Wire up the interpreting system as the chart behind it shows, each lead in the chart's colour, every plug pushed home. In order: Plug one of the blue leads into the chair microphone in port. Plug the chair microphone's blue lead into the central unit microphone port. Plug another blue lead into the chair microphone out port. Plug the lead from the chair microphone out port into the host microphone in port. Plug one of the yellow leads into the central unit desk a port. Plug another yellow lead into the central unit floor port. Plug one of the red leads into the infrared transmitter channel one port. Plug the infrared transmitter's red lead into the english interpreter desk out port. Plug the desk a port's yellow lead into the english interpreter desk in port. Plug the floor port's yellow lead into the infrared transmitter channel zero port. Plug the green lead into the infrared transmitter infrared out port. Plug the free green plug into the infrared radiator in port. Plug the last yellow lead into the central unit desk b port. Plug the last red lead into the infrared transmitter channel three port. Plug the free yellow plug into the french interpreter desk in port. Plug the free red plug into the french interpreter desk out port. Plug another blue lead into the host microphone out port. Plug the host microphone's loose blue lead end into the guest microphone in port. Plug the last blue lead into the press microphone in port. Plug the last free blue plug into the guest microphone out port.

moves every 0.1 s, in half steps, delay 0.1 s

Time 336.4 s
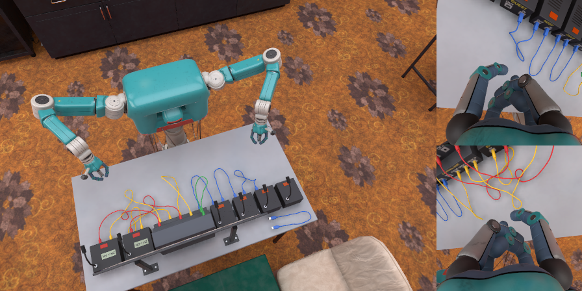C562 R369845384529591470437542565000t500518595i511500623m500484566r488500623e302796452 L561854441498590456493456410000t500482595i512500623m500516567r488500623e577799536

L501456545
L502476524
hold
hold
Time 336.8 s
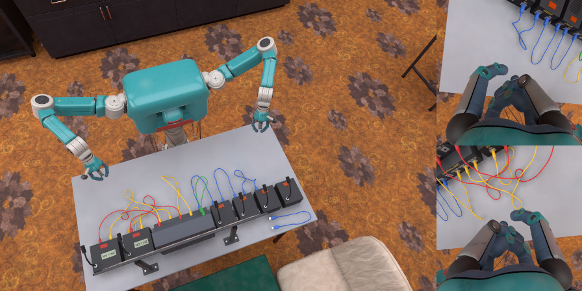C562 R369845384529591470437542565000t500518595i511500623m500484567r488500623e302796452 L562845452496591458490457410000t500482595i512500623m500516567r488500623e571793546

hold
L499498502
hold
B500500501
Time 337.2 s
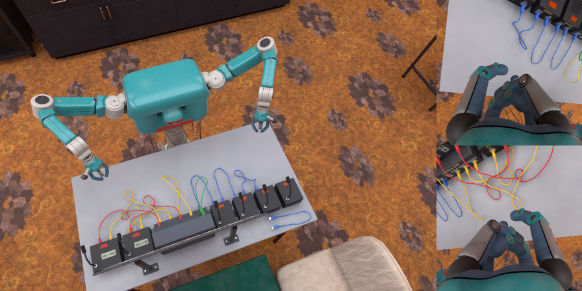C562 R369845384529591470437542565000t500518596i511500623m500484567r488500623e302796452 L562845452496591458490458410000t500482596i512500623m500516567r488500623e571793546

B500500505
B500500511
B500500519
B500501526
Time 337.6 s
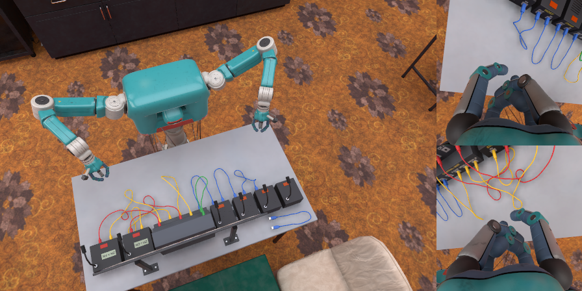C562 R370845383529591470436542565000t500518595i511500623m500484567r488500623e303796450 L563845452496591458491458410000t500482595i512500623m500516567r488500623e571793548

R501496503 B500501532
B500502536
B500502541
L501498503 B500503546
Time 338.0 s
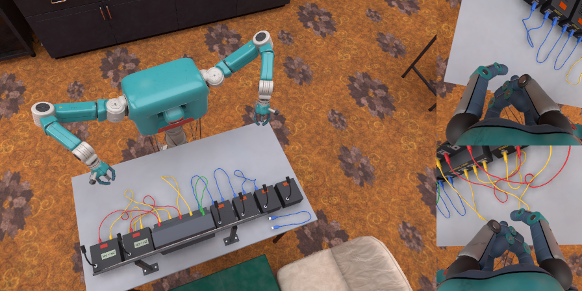C562 R380845378532591472431542559000t500518595i511500623m500484567r488500623e307796439 L566845464500591458499458409000t500482595i512500623m500516567r488500623e566793559

L499496502500498500500 B500504551
L500498500 B500505557
R503500499 B500506562
L501498503 B500507566
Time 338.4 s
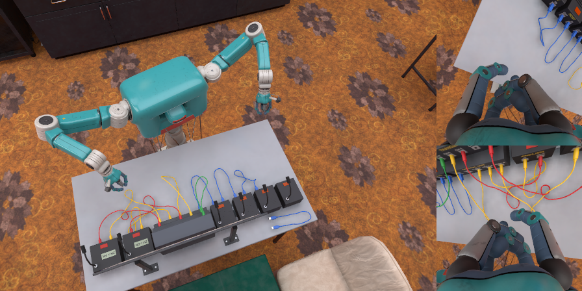C562 R397845371536591477423542548000t500518595i511500623m500484566r488500623e317796421 L569845482506591458512458410000t500482595i512500623m500516567r488500623e556793576

R500498500 B500508569
B500509572
B501511576
B502512581
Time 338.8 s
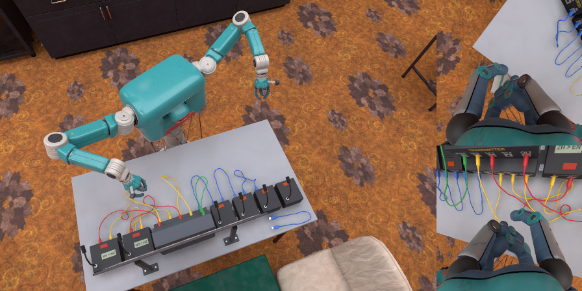C562 R423845365539591485415542533000t500518595i511500623m500484567r488500623e334796398 L569845508514591460529458414000t500482595i512500623m500516567r488500623e538793597

B502513582
R500498500 L500498500 B502514583
B503516585
B503517585
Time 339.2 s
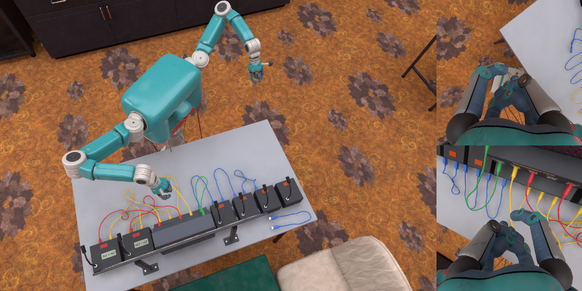C562 R455845365542591494410542512000t500518596i511500623m500484567r488500623e361796376 L563845538523591465549458424000t500482596i512500623m500516567r488500623e511793618

R503498501 B503518582
B502520580
B502522578
B502524578
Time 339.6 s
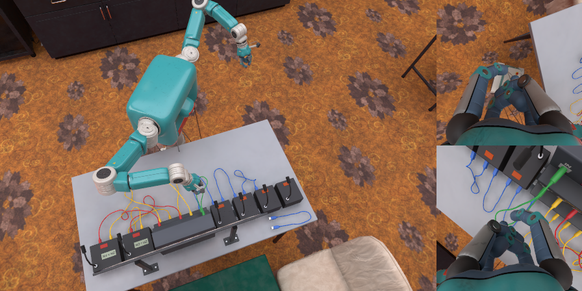C562 R490845373542591506410542488000t500518595i511500623m500484567r488500623e396796359 L550845569532591472567458439000t500482595i512500623m500516567r488500623e478793632

B501525580
B501527576
B500529573
B500530571
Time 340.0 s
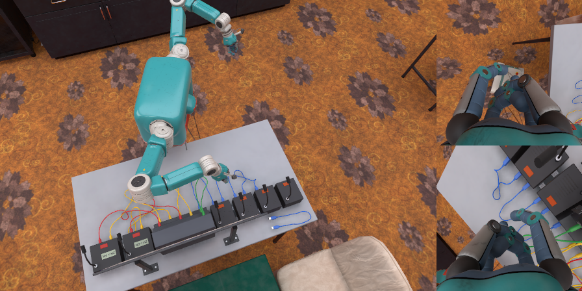C562 R521845389539591516416542466000t500518595i511500623m500484567r488500623e434796352 L530845593538591481580458458000t500482595i512500623m500516567r488500623e445793637

B499532569
B499534567
B499535561
B498537557
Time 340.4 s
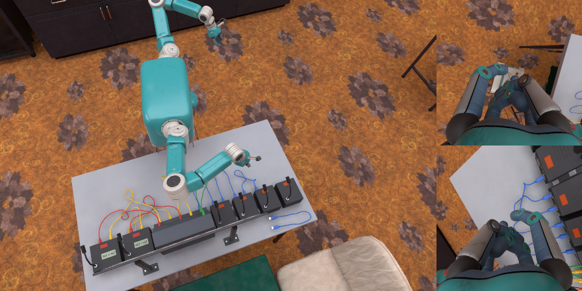C562 R546845410534591524426542447000t500518595i511500623m500484566r488500623e469796354 L507845611541591490588458477000t500482595i512500623m500516567r488500623e415793634

B498538550
R498498499 L500498500 B497539548
R498498499 B497541544
B497542543
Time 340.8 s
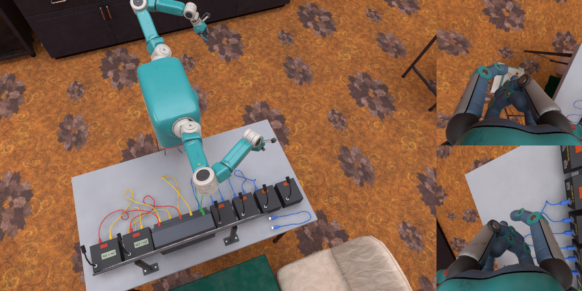C562 R562845430529591530437542435000t500518595i511500623m500484567r488500623e497796361 L487845621542591498590458494000t500482595i512500623m500516567r488500623e392793627

R498498499 B497543546
B498544543
B499545542
B501546537
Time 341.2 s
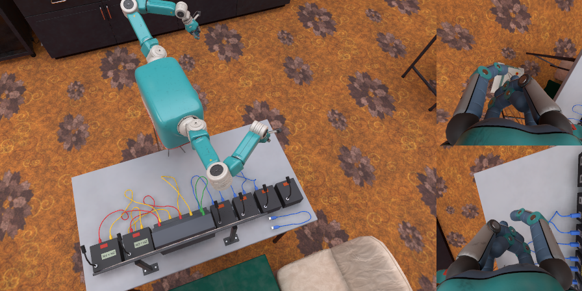C562 R568845443526591533444542429000t500518596i511500623m500484567r488500623e511796367 L474845625542591502591458503000t500482596i512500623m500516567r488500623e379793620

B503546529
L502498501 B504547520
L503498499 B505547509
hold
